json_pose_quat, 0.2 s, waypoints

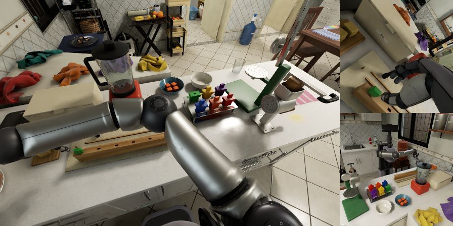R 421 247 149, 0 0 -100, 100 -6 0, 28, tips 12 19 105, 20 60 105, 5 59 105, -8 34 55. Base. Head -16 50. Camera 124 -21 564, 61 -18 -77, -28 -96 0
{"arm": {"position": [0.421, 0.247, 0.149], "rotation": [0.003, 0.727, 0.686, 0.000], "gripper": 0.028, "thumb": [0.012, 0.019, 0.105], "index": [0.020, 0.060, 0.105], "middle": [0.005, 0.059, 0.105], "ring": [-0.008, 0.034, 0.055]}, "base": [0.000, 0.000, 0.000], "head": [-0.283, 0.880]}

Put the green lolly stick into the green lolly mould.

{"arm": {"position": [0.420, 0.246, 0.134], "index": [0.020, 0.059, 0.105], "middle": [0.005, 0.060, 0.105]}}
